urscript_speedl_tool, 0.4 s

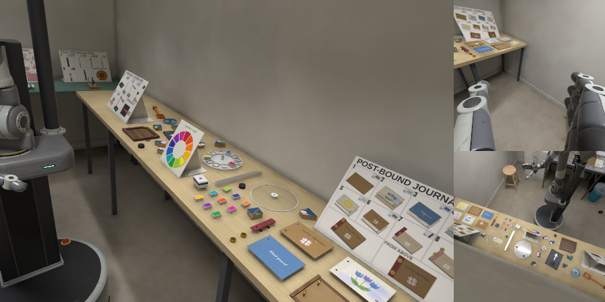R -484 379 492, 87 32 -37, -34 -15 -93, 152, tips 0 -92 176, 30 90 178, 0 90 178, -30 90 178. Base. Camera 625, 5 40 92, 99 -12 0

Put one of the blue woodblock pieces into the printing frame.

speedl(in_tool([0.001, -0.002, 0.001, 0.00, 0.00, 0.00]), a=5)
rq_move(0)
set_thumb([0.000, 0.000, 0.000])
set_index([0.000, 0.000, 0.000])
set_middle([0.000, 0.000, 0.000])
set_ring([0.000, 0.000, 0.000])
set_base([0.231, 0.013, 0.281])
